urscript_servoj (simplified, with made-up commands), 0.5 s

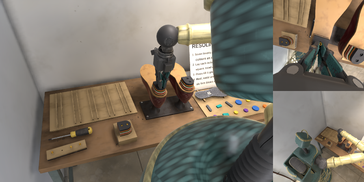R joints 115 55 70 124 -78 -84 -106, 597 -211 232, 0 -1 -100, -14 -99 1, 8. Torso joints 640. Base. Camera 2 204 822, 66 -32 -67, -41 -91 3
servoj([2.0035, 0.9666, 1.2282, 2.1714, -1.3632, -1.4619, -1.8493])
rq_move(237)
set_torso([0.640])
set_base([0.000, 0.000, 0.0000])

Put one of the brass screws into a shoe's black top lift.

servoj([2.0001, 0.9669, 1.2236, 2.1729, -1.3703, -1.4564, -1.8485])
rq_move(243)
set_base([0.000, 0.000, 0.0002])
